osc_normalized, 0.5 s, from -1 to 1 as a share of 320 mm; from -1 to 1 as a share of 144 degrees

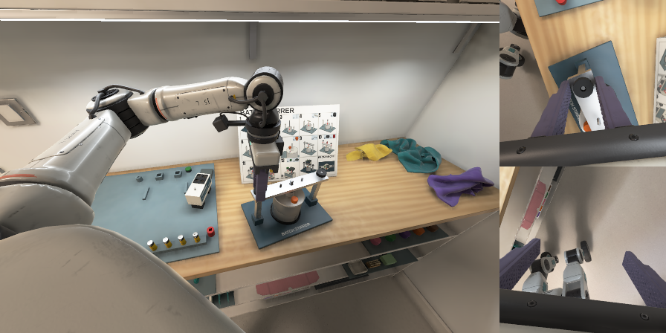R 360 -280 1129, 0 0 -100, -43 -90 0, 128. L 412 192 1016, 0 0 -100, 77 64 0, 39. Base. Head 33 40. Camera 141 46 1357, 64 42 -64, 54 -84 0

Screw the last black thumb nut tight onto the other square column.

[0.000, 0.000, 0.000, 0.000, 0.000, 0.000, -1.00, -0.001, -0.001, -0.001, 0.001, -0.003, 0.420, 0.40, 0.000, 0.000, 0.000, 0.000, 0.000]
